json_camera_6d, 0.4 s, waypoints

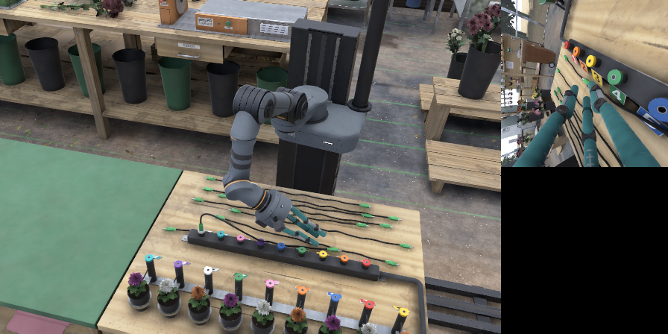R 199 209 1335, 80 53 29, -41 83 -39, 26. Base. Camera 1861, 2 -78 -63
{"arm": {"position": [0.199, 0.209, 1.335], "rotation": [0.446, -0.191, -0.875, -0.408, 0.826, -0.388], "gripper": 0.026}, "base": [0.000, 0.000, 0.000]}

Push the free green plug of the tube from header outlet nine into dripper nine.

{"arm": {"position": [0.203, 0.217, 1.340], "rotation": [0.428, -0.183, -0.885, -0.420, 0.827, -0.374], "gripper": 0.026}, "base": [0.000, 0.000, 0.000]}
